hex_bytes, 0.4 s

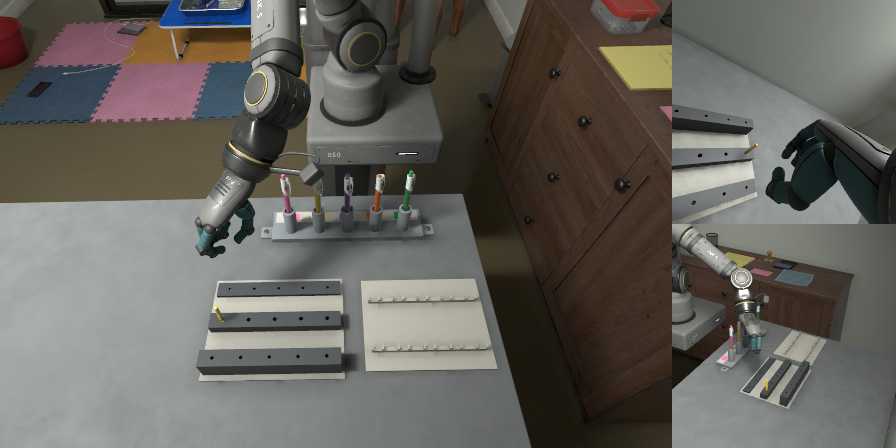R -157 471 331, -7 100 -7, -73 -10 -68, 7, tips 14 26 90, 15 54 92, 5 36 62. Base. Camera 602, -1 79 62, 100 2 0

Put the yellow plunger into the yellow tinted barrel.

8C6A09A5A7F97E9814E96800800800800800800800800800800800800
